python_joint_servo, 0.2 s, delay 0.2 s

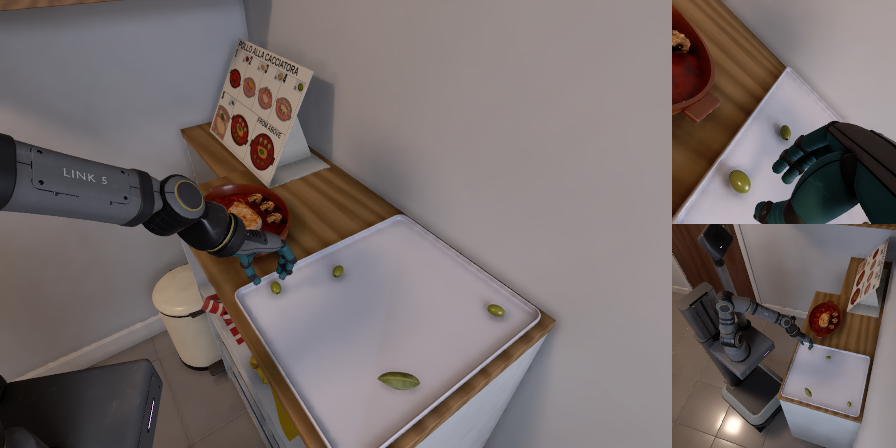R joints -118 7 -74 128 -35 21 61, 369 263 67, 1 1 -100, 96 26 1, 28, tips 12 19 105, 18 60 105, 4 60 105. Torso joints 505. Base. Camera 395 -193 524, 15 77 -62, 98 -20 -1
arm.servo_j([-2.064, 0.116, -1.285, 2.230, -0.618, 0.365, 1.073])
arm.gripper.move(0.028)
arm.move_thumb(0.012, 0.019, 0.105)
arm.move_index(0.018, 0.060, 0.105)
arm.move_middle(0.004, 0.060, 0.105)
torso.move(0.505)
base.move(0.000, 0.000, 0.000)

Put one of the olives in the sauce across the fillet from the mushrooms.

arm.servo_j([-1.768, 0.296, -1.006, 2.178, -0.346, 0.262, 0.898])
arm.move_thumb(0.012, 0.019, 0.104)
arm.move_middle(0.003, 0.060, 0.105)
